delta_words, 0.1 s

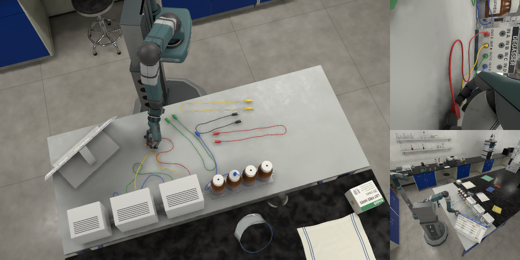R -299 1942 792, -60 72 -35, 50 -1 -86, 6, tips 17 30 105, 18 60 107, 6 43 73. Base. Camera 1943, -3 91 41, 100 3 0

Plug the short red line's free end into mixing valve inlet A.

R down 3 away 1 tipaway 0 close 6t501504499i501496499m500500498 B500500500
